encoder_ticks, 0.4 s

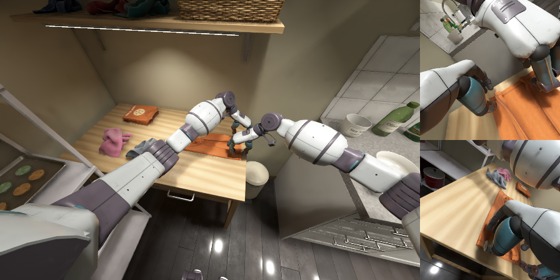R joints 73 38 -74 92 92 -59 -47, 651 -42 878, -1 1 -100, -1 100 1, 33, tips 22 31 153, 30 85 154, 6 85 154. L joints 64 10 -40 63 68 -81 -61, 788 -41 877, 0 0 -100, 0 100 0, 33, tips 21 -31 153, 30 -85 155, 6 -85 154. Torso joints 532. Base. Head 12 48. Camera 151 16 1507, 65 14 -74, 21 -98 0
2880,2485,1202,3100,3100,1381,1509,33,22,31,153,30,85,154,6,85,154,2781,2161,1594,2760,2816,1132,1355,33,21,-31,153,30,-85,155,6,-85,154,532,0,0,2048,2184,2594

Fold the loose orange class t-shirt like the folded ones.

2870,2483,1201,3090,3096,1387,1499,33,22,31,153,30,85,154,6,85,154,2775,2160,1594,2749,2816,1140,1342,32,21,-32,153,30,-84,154,6,-85,154,532,0,0,2048,2184,2594
